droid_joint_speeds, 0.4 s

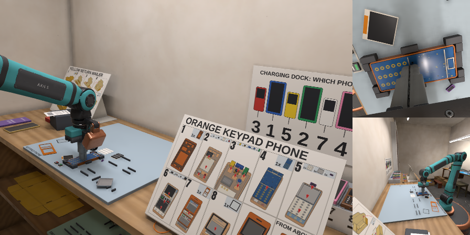R joints -12 -14 127 2 67 104, 476 92 34, 1 3 -100, 100 -5 1, 0. Base. Camera -113 -776 496, 77 57 -28, 61 -79 5

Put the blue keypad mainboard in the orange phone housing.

[-0.02, 0.01, 0.00, -0.05, 0.00, 0.04, 0.99, 0.000, 0.000, 0.000]
